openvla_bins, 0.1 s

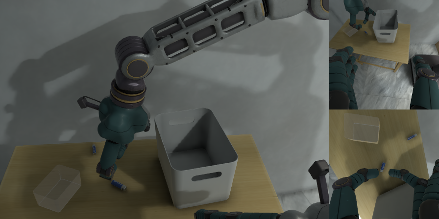R -139 149 1043, -20 76 62, 26 -57 78, 30, tips 0 -32 209, 37 164 206, 0 27 211, -37 164 206. L 187 212 683, -27 11 96, 95 -12 28, 202, tips 0 120 232, 37 -117 234, 0 -117 234, -37 -117 234. Camera 810, -1 -82 -57

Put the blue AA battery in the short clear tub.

127 133 132 130 128 128 35 128 128 128 128 128 128 128 128 128 128 128 128 128 128 128 128 128 128 255 128 128 128 128 128 128 128 128 128 128 128 128
